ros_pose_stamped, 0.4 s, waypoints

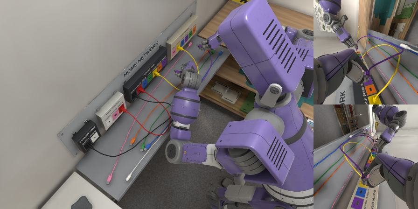R 506 -359 155, 75 -1 -66, 0 100 0, 1, tips 13 35 125, 16 58 126, 6 44 63, -10 42 56. L 507 -136 153, 75 -9 -66, 12 99 1, 2, tips 10 -33 124, 16 -56 126, 7 -45 63, -10 -43 56. Base. Camera 100 583 1077, 35 -45 -82, -82 -58 -3
right_pose: {position: {x: 0.5058, y: -0.3593, z: 0.1553}, orientation: {x: 0.001, y: 0.910, z: -0.003, w: 0.415}}
right_gripper: {position: 0.0010}
right_thumb: {thumb_x: 0.0131, thumb_y: 0.0351, thumb_z: 0.1245}
right_index: {index_x: 0.0157, index_y: 0.0582, index_z: 0.1257}
right_middle: {middle_x: 0.0065, middle_y: 0.0440, middle_z: 0.0631}
right_ring: {ring_x: -0.0099, ring_y: 0.0423, ring_z: 0.0563}
left_pose: {position: {x: 0.5073, y: -0.1359, z: 0.1532}, orientation: {x: 0.056, y: 0.909, z: -0.022, w: 0.413}}
left_gripper: {position: 0.0024}
left_thumb: {thumb_x: 0.0097, thumb_y: -0.0333, thumb_z: 0.1242}
left_index: {index_x: 0.0160, index_y: -0.0565, index_z: 0.1257}
left_middle: {middle_x: 0.0066, middle_y: -0.0449, middle_z: 0.0629}
left_ring: {ring_x: -0.0101, ring_y: -0.0434, ring_z: 0.0558}
base: {forward: 0.0000, left: 0.0000, turn_left: 0.000}

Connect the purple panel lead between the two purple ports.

right_pose: {position: {x: 0.5057, y: -0.3591, z: 0.1555}, orientation: {x: 0.001, y: 0.910, z: -0.002, w: 0.415}}
right_gripper: {position: 0.0002}
right_thumb: {thumb_x: 0.0163, thumb_y: 0.0535, thumb_z: 0.1184}
right_index: {index_x: 0.0187, index_y: 0.0407, index_z: 0.1192}
right_middle: {middle_x: 0.0064, middle_y: 0.0439, middle_z: 0.0629}
right_ring: {ring_x: -0.0098, ring_y: 0.0415, ring_z: 0.0567}
left_pose: {position: {x: 0.5071, y: -0.1355, z: 0.1531}, orientation: {x: 0.056, y: 0.909, z: -0.022, w: 0.413}}
left_gripper: {position: 0.0000}
left_thumb: {thumb_x: 0.0133, thumb_y: -0.0430, thumb_z: 0.1217}
left_index: {index_x: 0.0173, index_y: -0.0475, index_z: 0.1226}
left_middle: {middle_x: 0.0066, middle_y: -0.0450, middle_z: 0.0628}
left_ring: {ring_x: -0.0100, ring_y: -0.0432, ring_z: 0.0561}
base: {forward: -0.0003, left: -0.0447, turn_left: -0.002}
